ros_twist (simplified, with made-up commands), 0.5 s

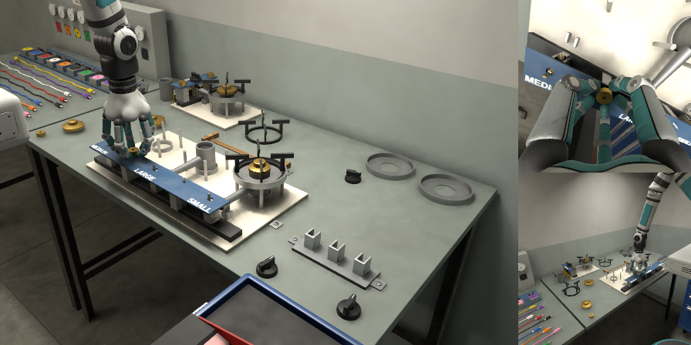R 433 39 86, 0 0 -100, -42 -91 0, 33, tips 0 -25 147, 23 -8 146, 14 20 146, -14 21 146, -24 -8 147. Base. Camera -88 -809 589, 65 56 -51, 66 -75 0

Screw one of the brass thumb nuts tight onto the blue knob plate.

twist: {linear: {x: 0.001, y: 0.000, z: 0.001}, angular: {x: 0.00, y: 0.01, z: 2.00}}
gripper: {position: 0.034}
thumb: {thumb_x: 0.000, thumb_y: 0.000, thumb_z: 0.000}
index: {index_x: 0.000, index_y: 0.000, index_z: 0.000}
middle: {middle_x: 0.000, middle_y: 0.000, middle_z: 0.000}
ring: {ring_x: 0.000, ring_y: -0.002, ring_z: 0.000}
little: {little_x: 0.004, little_y: 0.001, little_z: 0.000}
cmd_vel: {linear: {x: 0.000, y: 0.000}, angular: {z: 0.000}}
